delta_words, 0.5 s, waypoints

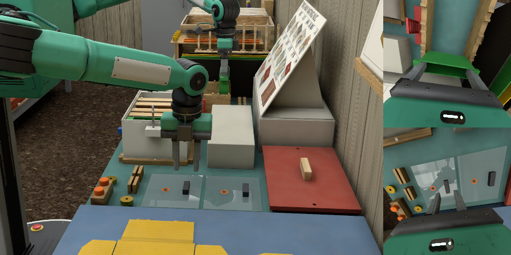R -12 492 1026, -1 100 1, 100 1 -9, 34. L 110 432 1611, 1 100 0, 8 0 100, 102. Base. Camera 1344, 0 36 93, 100 0 0

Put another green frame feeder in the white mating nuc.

R right 0 L left 31 up 113 near 33 ccw 24 open 3 B500500500
